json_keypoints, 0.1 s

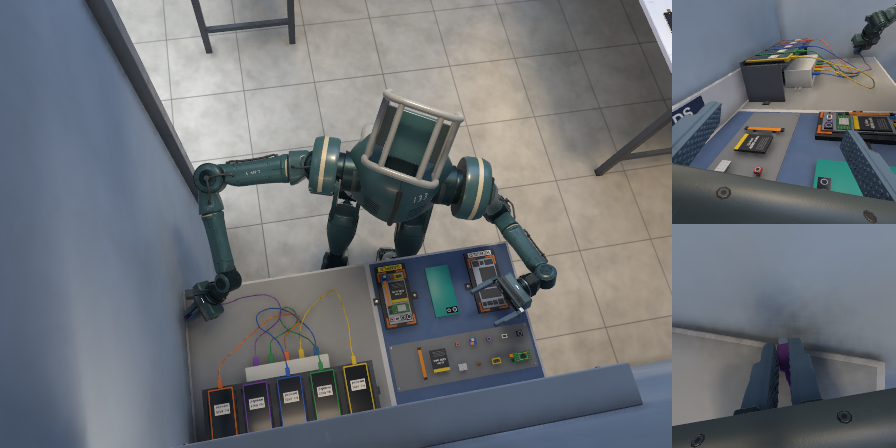R 482 -567 889, 47 -59 -66, -78 -63 1, 11. L 349 320 1000, 55 -83 -7, -80 -50 -35, 110. Base. Camera 690 -162 2515, -33 0 -94, -13 99 5
{"right": {"points": [426.5, -496.1, 968.5, 494.5, -556.7, 888.8, 470.2, -576.4, 889.2]}, "left": {"points": [283.2, 419.9, 1008.7, 297.5, 287.8, 977.6, 400.9, 352.3, 1022.9]}, "base": [0.0, 0.0, 0.000]}

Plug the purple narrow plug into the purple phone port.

{"right": {"points": [418.7, -488.3, 1009.5, 487.3, -547.1, 929.9, 472.6, -561.1, 930.1]}, "left": {"points": [283.0, 420.1, 1008.6, 297.3, 288.0, 977.6, 400.7, 352.4, 1023.0]}, "base": [0.1, 0.0, 0.000]}
